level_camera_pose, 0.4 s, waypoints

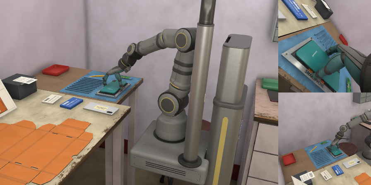R -107 559 1388, 0 100 4, -94 -1 33, 71, tips 13 -2 105, 17 81 105, 3 82 105. Base. Camera 581, 1 39 92, 100 -3 0
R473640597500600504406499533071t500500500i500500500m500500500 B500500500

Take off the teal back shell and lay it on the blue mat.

R473639597500600504406499533057t500509501i500492501m500497500
